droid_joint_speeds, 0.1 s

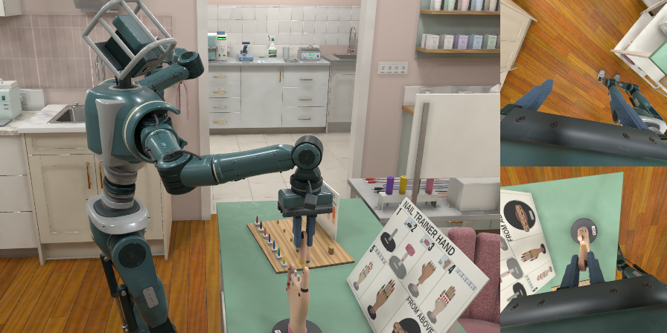R joints 101 104 -82 65 -99 105 -114, 204 -735 279, 1 1 -100, -96 28 -1, 16. L joints 112 -9 79 107 64 97 79, 294 494 376, 0 0 -100, 0 -100 0, 110. Torso joints 494. Base. Camera -385 -1530 801, 46 82 -33, 87 -49 1

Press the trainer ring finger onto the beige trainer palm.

[-0.08, 0.06, -0.29, 0.05, 0.18, -0.32, 0.03, 1.00, 0.00, 0.00, 0.00, 0.00, 0.00, 0.00, 0.00, 0.00, 0.000, 0.000, 0.000, 0.00]
